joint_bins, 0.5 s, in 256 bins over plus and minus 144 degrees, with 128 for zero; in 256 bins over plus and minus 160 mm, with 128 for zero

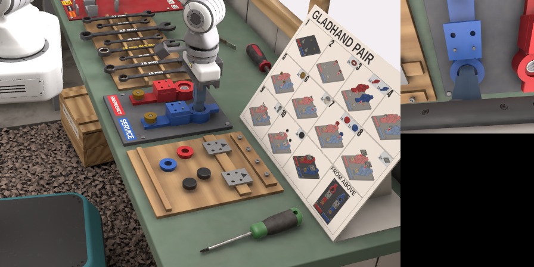R joints 38 32 108 0 40 -46, 465 -316 44, 1 0 -100, -14 99 0, 0. Torso joints 500. Base. Camera 193 -1447 775, 20 80 -57, 98 -20 5

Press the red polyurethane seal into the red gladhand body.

135 128 122 128 134 122 93 128 128 128 128
